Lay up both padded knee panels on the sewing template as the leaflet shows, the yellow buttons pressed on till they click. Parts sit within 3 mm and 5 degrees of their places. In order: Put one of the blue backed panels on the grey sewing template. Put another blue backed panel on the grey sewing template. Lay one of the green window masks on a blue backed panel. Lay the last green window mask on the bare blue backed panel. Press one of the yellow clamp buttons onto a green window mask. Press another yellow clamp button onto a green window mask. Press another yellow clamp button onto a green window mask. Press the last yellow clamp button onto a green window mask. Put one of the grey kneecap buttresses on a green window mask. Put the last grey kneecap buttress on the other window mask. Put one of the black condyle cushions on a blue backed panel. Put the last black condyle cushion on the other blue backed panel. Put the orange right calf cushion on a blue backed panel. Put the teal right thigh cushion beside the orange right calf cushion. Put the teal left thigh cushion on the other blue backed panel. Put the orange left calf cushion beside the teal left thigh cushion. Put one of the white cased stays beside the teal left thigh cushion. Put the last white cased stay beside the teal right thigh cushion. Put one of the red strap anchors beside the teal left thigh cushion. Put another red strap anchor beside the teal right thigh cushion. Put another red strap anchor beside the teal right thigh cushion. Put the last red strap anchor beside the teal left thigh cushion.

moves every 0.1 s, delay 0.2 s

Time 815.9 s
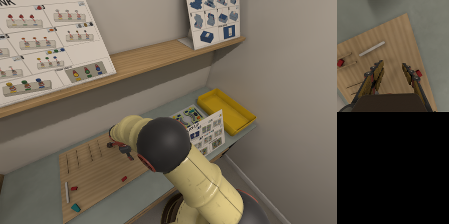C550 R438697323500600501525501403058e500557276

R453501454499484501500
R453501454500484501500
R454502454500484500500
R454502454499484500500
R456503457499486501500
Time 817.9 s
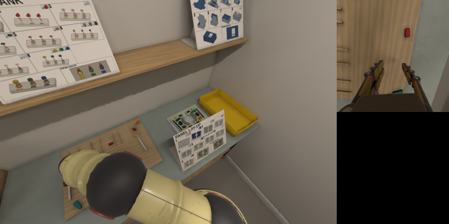C550 R401700288500600500564500423058e479566261

R509498516501503500500 B500500517
R510498518500504500500 B500500518
R511498519500504500500 B500500520
R511498520500504500500 B500500521
R512498521501504500500 B500500522
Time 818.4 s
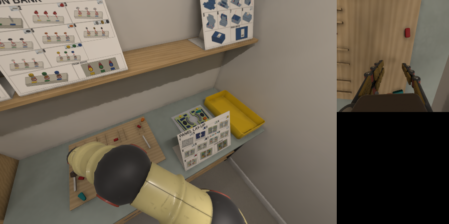C550 R405700298500600500559500419058e481566266

R513498522501505500500 B500500523
R514498523500505500500 B500500524
R515498523500505500500 B500500525
R516498523500505500500 B500500525
R516498522501505500500 B500500525
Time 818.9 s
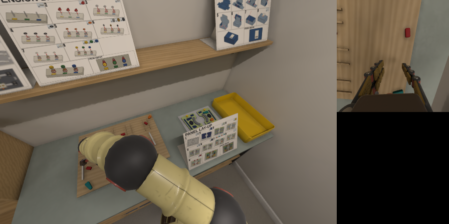C550 R411700309500600499553500415058e484566271

R516498521501505500500 B500500525
R516499521501505500500 B500500525
R516499520500504500500 B500500524
R516498520500504500500 B500500523
R516498518500504500500 B500500522
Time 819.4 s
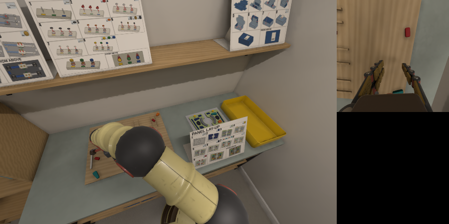C550 R418700321500600500545500410058e488566276

R516498517501504500500 B500500520
R515498515501504499500 B500500519
R513498514500504499500 B500500518
R512498512500503500500 B500500516
R511499511500503500500 B500500514
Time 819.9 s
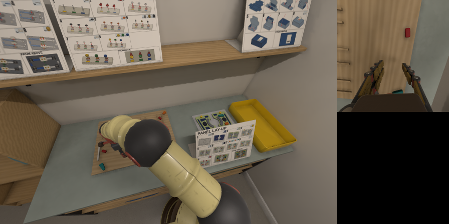C550 R426700331500600500538500408058e492565281

R510498509 B500500512
R508498507500502500500 B500499511
R507498505501502500500 B500500508
R505498503 B500500506
R503498502
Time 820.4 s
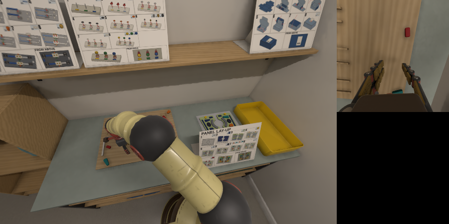C550 R431700336500600500534500406058e494565284

R502498500500500500500
hold
hold
hold
R498490498500500500506
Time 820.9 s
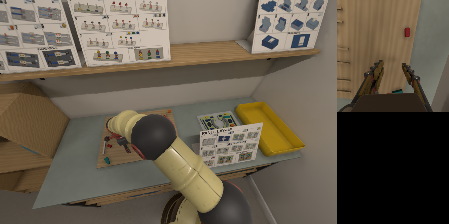C550 R432700337500600500533500406058e494565284

R494483496500499500500
R481477491500496500500
R468479484500492500500
R453488478500489500500
R445500475500488500500
R448514476500489500500
